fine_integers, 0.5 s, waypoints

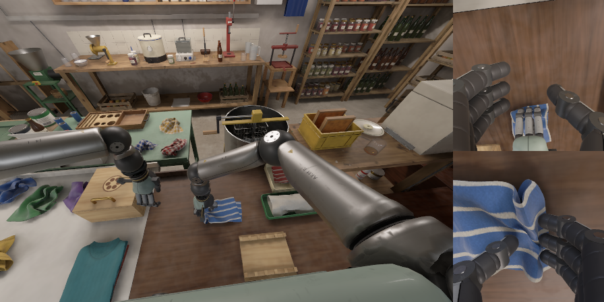R 452 60 25, 1 0 -100, -1 100 0, 22, tips 0 -20 145, 23 19 146, 0 19 146, -23 19 146. L 466 258 186, 0 0 -100, 98 -18 0, 40, tips 0 30 145, 23 -28 147, 0 -28 147, -23 -28 147. Base. Camera 136 -6 777, 68 -8 -73, -11 -99 0
45170,6027,2506,-200,31334,0,2171,0,-2005,14458,2303,1924,14630,0,1936,14628,-2303,1934,14624,46637,25817,18589,-24099,-20144,92,4003,0,2973,14513,2303,-2799,14670,0,-2800,14669,-2303,-2775,14675,0,0,0

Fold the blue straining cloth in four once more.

45170,6027,2106,-188,31335,-4,467,0,-796,14076,2303,1227,14472,0,1251,14472,-2303,1250,14468,46662,25739,18581,-24042,-20159,46,4011,0,2988,14508,2303,-2762,14663,0,-2811,14663,-2303,-2787,14668,-79,36,2
